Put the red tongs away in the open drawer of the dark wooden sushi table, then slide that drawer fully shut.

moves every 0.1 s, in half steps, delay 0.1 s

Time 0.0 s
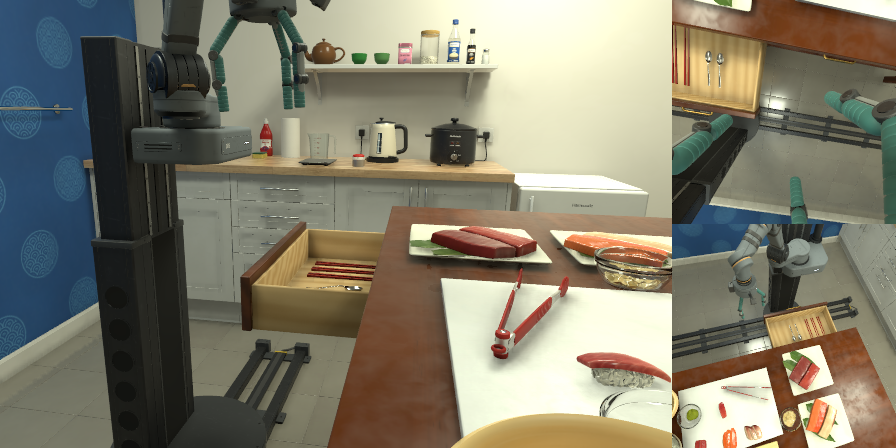C513 R474496443506600500570495428128e432414488

hold
B500498501
B500493504
B500486508
B500478511
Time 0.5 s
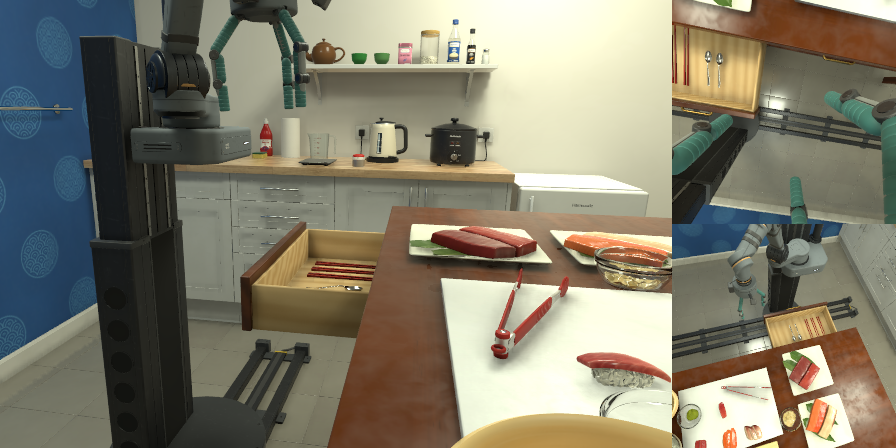C513 R475496442506600499571495429128e432414485

B500471515
B499464519
B498458522
B498453524
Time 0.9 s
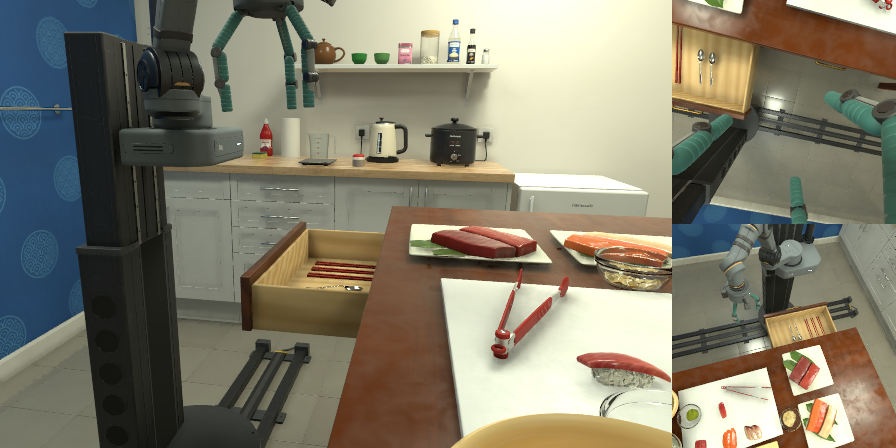C513 R478496433506600500574495433128e433414477

B497447527
B495443530
B493439532
B491435534
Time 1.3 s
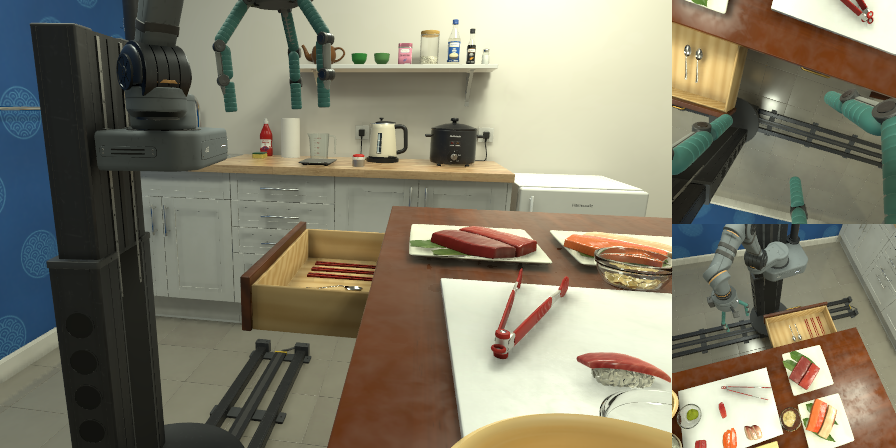C513 R483496414506600500580495440128e435414452

B489433535
B487431536
B486431536
B484432536
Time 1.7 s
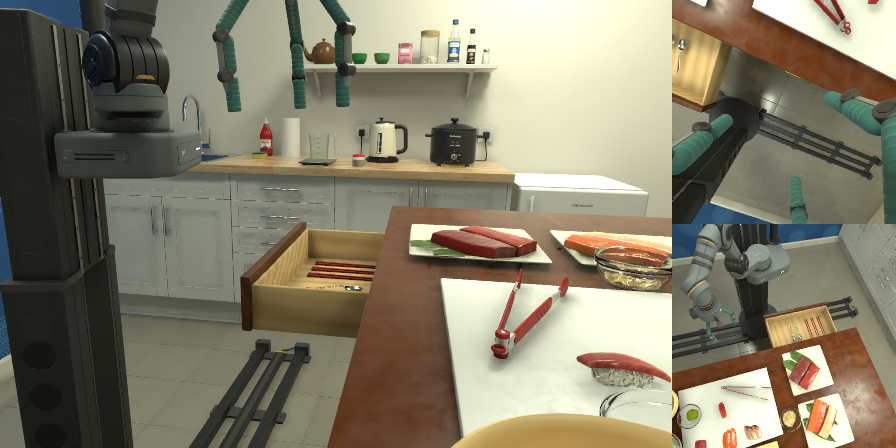C513 R488496395506600501586495449128e436414427

B481433536
B480434535
B479438534
B478441532
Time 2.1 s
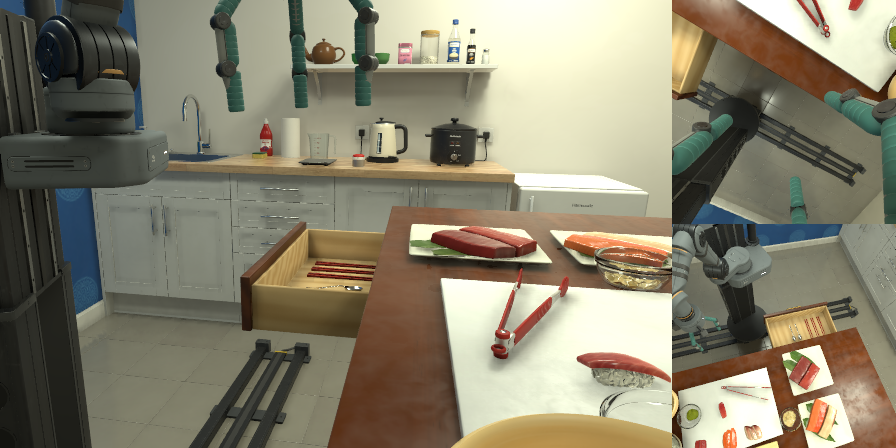C513 R492496379506600502591495458128e436414409

B479445531
B479450528
B479455526
B481460523
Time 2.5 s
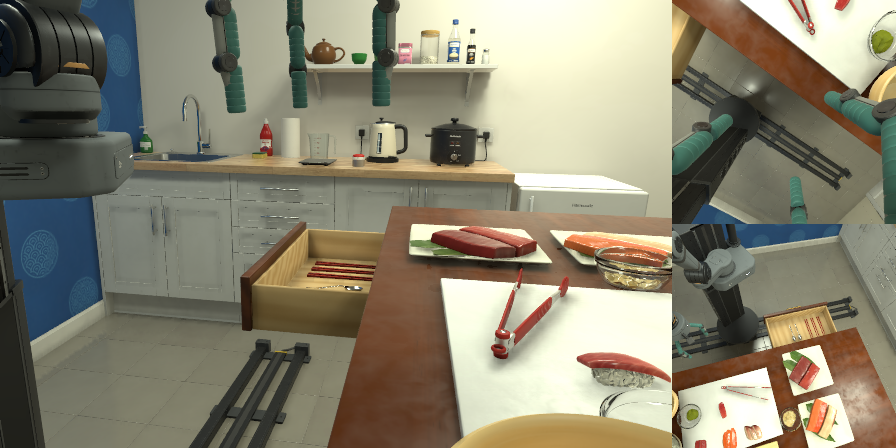C513 R494496364506600502594496466128e436414388

B484466520
B486473516
B488479513
B491485509
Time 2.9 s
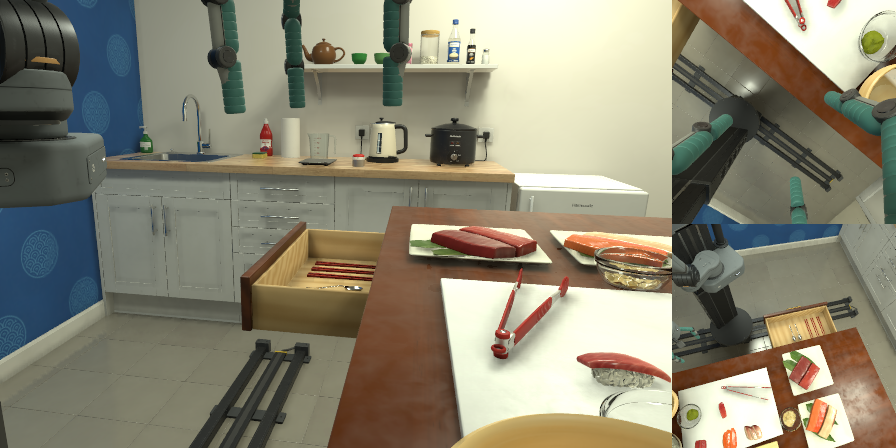C513 R495496355505600503596496472128e436414373

B495491505
hold
hold
hold
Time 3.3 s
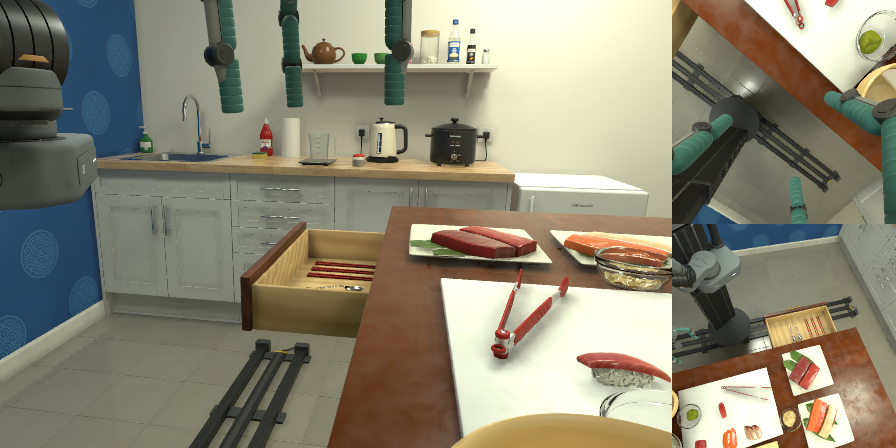C513 R495496354506600503596495473128e436414371

hold
hold
hold
hold
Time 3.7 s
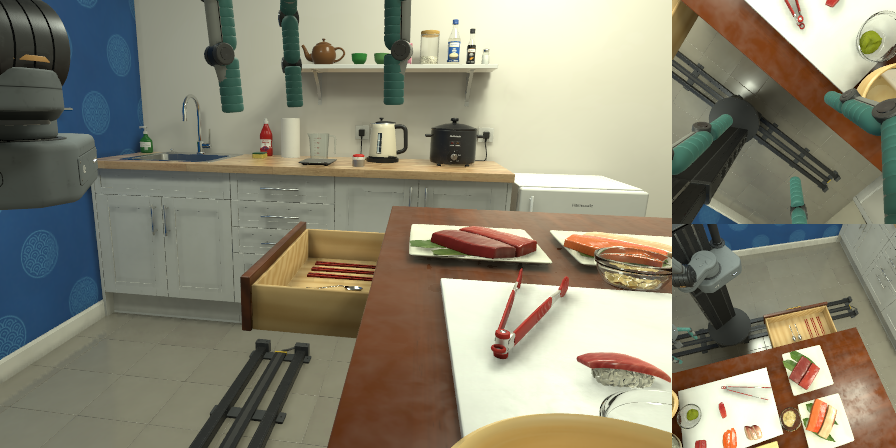C513 R495496353506600503596495473128e436414371

hold
hold
hold
R528512501504486490460
R558526505508472478460
